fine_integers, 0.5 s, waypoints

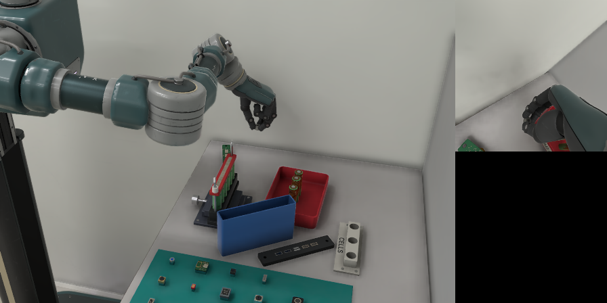R 484 223 918, 2 1 -100, 93 36 2, 3, tips 15 37 125, 24 55 126, 6 54 126, -9 40 57, -21 40 52. Base. Camera 655 -917 1568, -18 83 -54, 98 21 0
48368,22271,91761,17657,25888,292,261,1547,3675,12476,2412,5455,12561,555,5416,12595,-948,4034,5746,-2119,4032,5188,0,0,0

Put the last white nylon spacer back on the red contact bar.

46091,13399,96745,20946,23270,217,0,1492,4673,12175,2269,5031,12408,582,4953,12340,-1009,4293,5583,-2100,4082,5132,3,13,2
